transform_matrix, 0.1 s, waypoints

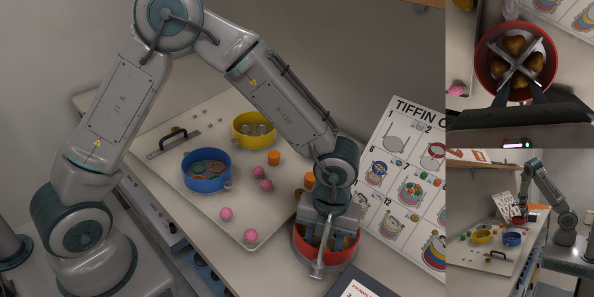R 444 -271 53, -3 -6 -100, 48 -88 4, 44. Base. Camera 55 -482 668, 45 62 -64, 79 -62 -5
matrix: 0.877 0.479 -0.025 0.444 0.477 -0.877 -0.060 -0.271 -0.051 0.040 -0.998 0.053; gripper: 0.044
base: 0.000 0.000 0.000

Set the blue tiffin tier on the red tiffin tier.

matrix: 0.877 0.480 -0.026 0.444 0.478 -0.877 -0.049 -0.271 -0.046 0.030 -0.998 0.055
